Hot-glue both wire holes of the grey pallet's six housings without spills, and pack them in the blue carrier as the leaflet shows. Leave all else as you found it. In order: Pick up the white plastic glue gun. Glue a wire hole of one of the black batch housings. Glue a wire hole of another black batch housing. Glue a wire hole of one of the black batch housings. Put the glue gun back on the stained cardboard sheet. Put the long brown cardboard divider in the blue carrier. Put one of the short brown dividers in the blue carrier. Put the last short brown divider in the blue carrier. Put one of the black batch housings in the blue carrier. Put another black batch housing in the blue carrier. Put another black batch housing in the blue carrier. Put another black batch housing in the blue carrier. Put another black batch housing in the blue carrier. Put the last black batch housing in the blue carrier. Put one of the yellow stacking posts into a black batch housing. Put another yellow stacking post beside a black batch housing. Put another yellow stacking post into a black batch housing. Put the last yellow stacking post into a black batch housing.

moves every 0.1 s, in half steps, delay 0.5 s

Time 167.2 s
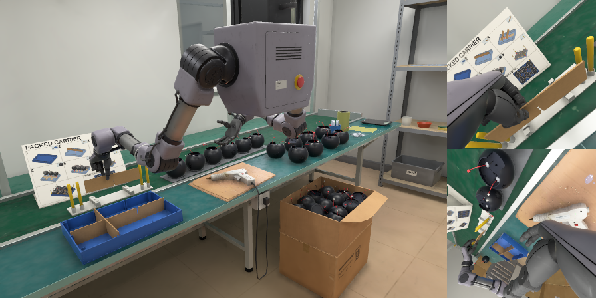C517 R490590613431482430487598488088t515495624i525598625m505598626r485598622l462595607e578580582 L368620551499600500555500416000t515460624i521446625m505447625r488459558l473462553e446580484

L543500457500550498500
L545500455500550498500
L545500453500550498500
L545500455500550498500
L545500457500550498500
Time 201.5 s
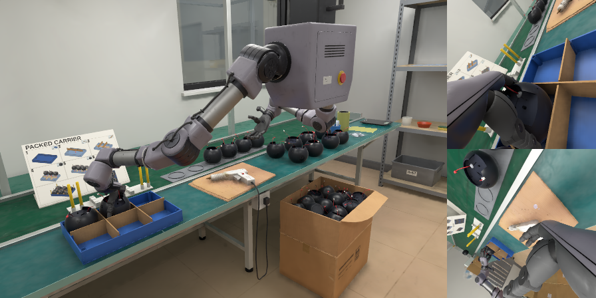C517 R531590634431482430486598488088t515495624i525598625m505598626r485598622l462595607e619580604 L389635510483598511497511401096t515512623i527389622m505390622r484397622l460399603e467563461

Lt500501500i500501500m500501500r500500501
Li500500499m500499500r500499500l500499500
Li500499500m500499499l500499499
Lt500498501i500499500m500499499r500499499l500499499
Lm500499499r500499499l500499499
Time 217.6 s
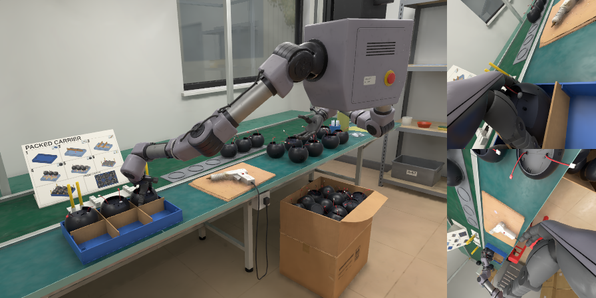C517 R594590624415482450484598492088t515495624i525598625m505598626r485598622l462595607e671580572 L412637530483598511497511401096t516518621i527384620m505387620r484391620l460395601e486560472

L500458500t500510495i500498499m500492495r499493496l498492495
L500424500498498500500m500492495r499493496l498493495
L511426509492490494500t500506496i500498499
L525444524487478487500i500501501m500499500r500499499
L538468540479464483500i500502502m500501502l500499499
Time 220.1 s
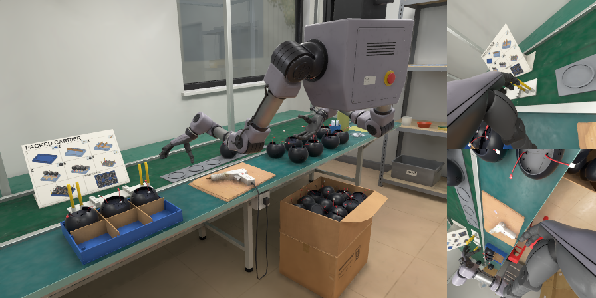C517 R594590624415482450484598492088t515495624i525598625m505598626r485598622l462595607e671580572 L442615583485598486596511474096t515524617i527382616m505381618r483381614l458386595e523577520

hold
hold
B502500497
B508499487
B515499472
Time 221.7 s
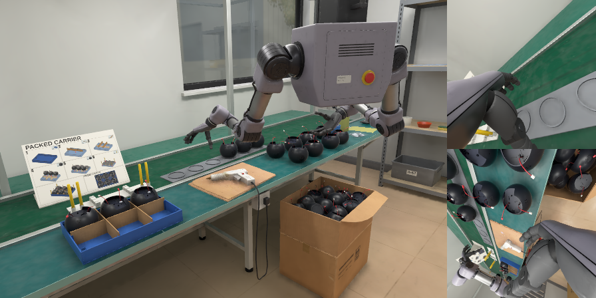C517 R624590643405482476483598497088t515495624i525598625m505598626r485598622l462595607e684580572 L467615647482598490585511448096t515524617i527382616m505381618r483381614l458386595e527577563

B508499486
hold
hold
hold
hold
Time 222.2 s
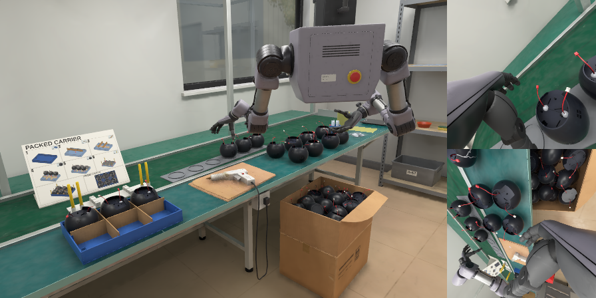C517 R652590653402482498482598501088t515495624i525598625m505598626r485598622l462595607e694580570 L499615691480598494571511431096t515524617i527382616m505381618r483381614l458386595e539577596

hold
hold
L500506500
L500532500
L500562500
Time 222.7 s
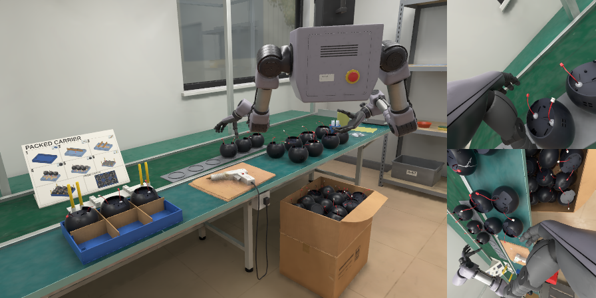C517 R654590653402482500482598501088t515495624i525598625m505598626r485598622l462595607e695580570 L503615695480598495570511429096t515524617i527382616m505381618r483381614l458386595e540577599

L500578498
L500576498
L500560500
L500544500t500498500i500501501m500502501r500502501l500501501
L500530502t500495502i499505503m500505503r501505504l501504504
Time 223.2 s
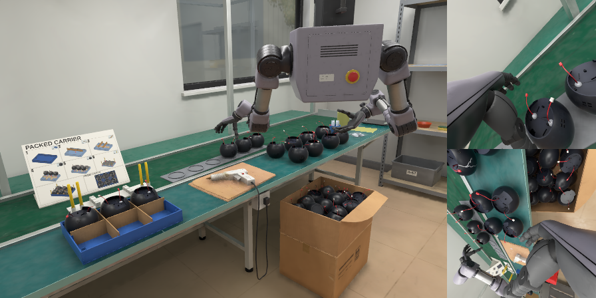C517 R654590653402482500482598501088t515495624i525598625m505598626r485598622l462595607e695580570 L503618695480598495570511429096t515524617i527382616m505381618r483381614l458386595e540577599

L500520500t500495502i499505503m500505503r501505503
L500510500t500495503i499505503m500504503r501506503l501505503
Lt500497502i500504503m500504503r501505503l501504503
Lt500499500i500504502m500504502
L500500500t500499500i500502501m500501500r500503502l500502501
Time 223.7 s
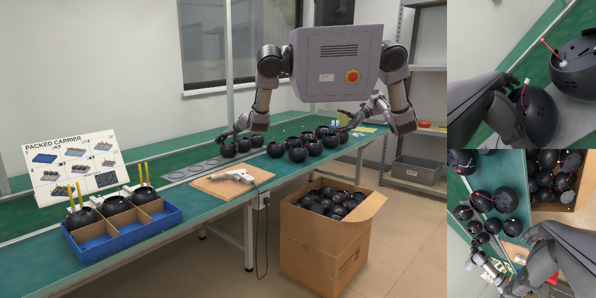C517 R654590653402482500482598501088t515495624i525598625m505598626r485598622l462595607e695580570 L503636695480598495570510429096t515523617i527382617m505381618r483381614l458387595e541577600

hold
Lt500494501i500505502m500503501r500503501l501502501
Lt500493502i500506503m500504502r500504501l501503502
Lt500493502i500507503m500504502
Lt500492502i499508503m500503501r500503501
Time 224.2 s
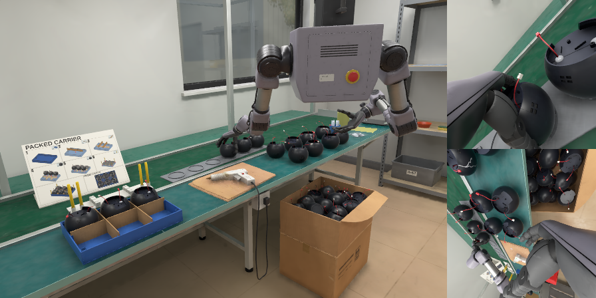C517 R655590653402482500482598501088t515495624i525598625m505598626r485598622l462595607e695580570 L503639695480598495570511429096t515518620i527388621m505388622r483389619l460395601e541576601

Lt500491502i499510503m500504501
L500500500t500490502i499510503
L500490500t499489502i499511503m500505501
L498474500
L496444500500504500500t499488503i499511504m500506501
L494420496500510500500t500486503i499511504m500507501
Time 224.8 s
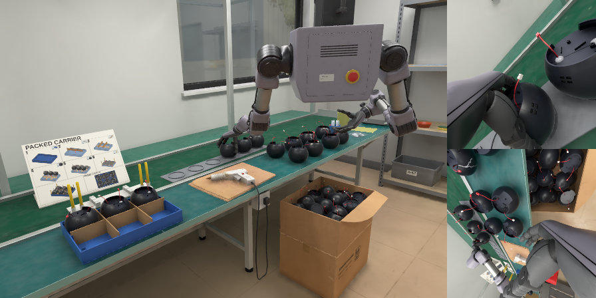C517 R655590653402482500482598501088t515495624i525598625m505598626r485598622l462595607e695580570 L503639695480598495570511429096t515515621i527389622m505391624r484395622l461399604e541576601

L489430483500526500500
L482450473500542500500t501483503i499512504
L476468464500554500500t501482503i499513504
L474474462500560500500t501481503i499515504m500507501
L474476460500562500500
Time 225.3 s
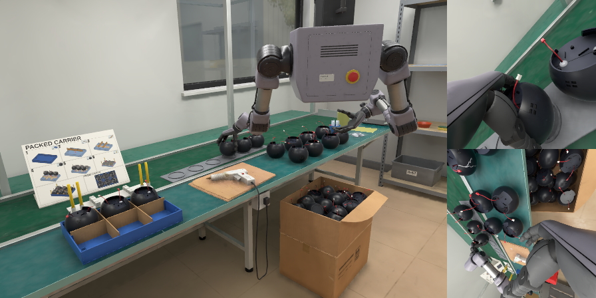C517 R655590653402482500482598501088t515495624i525598625m505598626r485598622l462595607e695580570 L503632695480598495569510428096t515514621i526390622m505391624r484396622l461399604e540577599

L474476460500564500500t501479503i499515504m500509501
L472476460500564498500
L472476460500564498500t501477504i499516505
L472476462500562498500t501476504i499517505m500510502
L472476462500562498500t501474504i499518505
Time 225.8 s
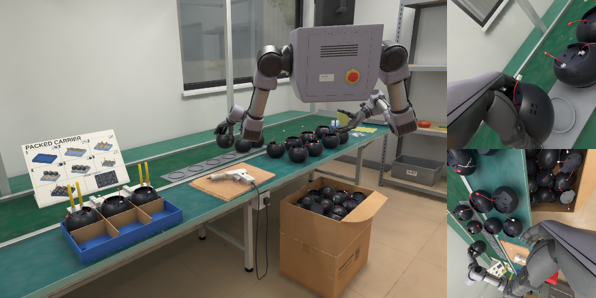C517 R655590653402482500482598501088t515495624i525598625m505598626r485598622l462595607e695580570 L498620687480598503536511407096t515514622i526391622m505391624r484396622l461399604e528584583

L472476460500564498500
L470476460500564498500t501471504i499518505
L470476462498562498500t501470504i499519505m500510501
L470476462498562498500t501469503i499519505
L470474462500564498500t502468503i499520505m500511501
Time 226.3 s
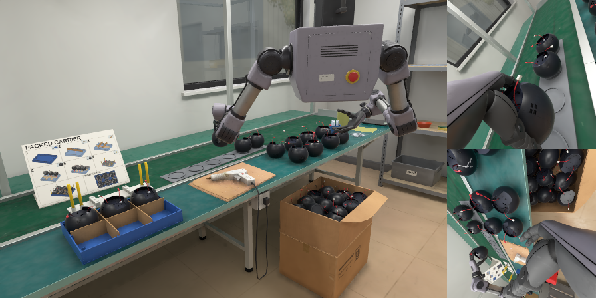C517 R655590653402482500482598501088t515495624i525598625m505598626r485598622l462595607e695580570 L492614677485598514476510403096t515514621i526391622m505392624r484396622l461399604e500577567

L470474464500562498500t502467503i499521505m500512501
L470476464500562498500t502467502i499523505m500513501r500501500
L472476464498562498500t501466502i499524505m500514501
L472476462498562500500t501465502i498525505r500506501
L474478466498558500500
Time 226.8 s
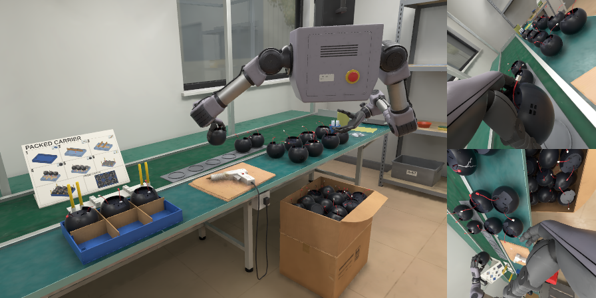C517 R655590653402482500482598501088t515495624i525598625m505598626r485598622l462595607e695580570 L486608666495598520426510434096t515513622i526391622m505391624r484396622l461399604e476556562

L481486479498536500500t501463502i498527506m500517502r500507501
L492494494
hold
hold
hold
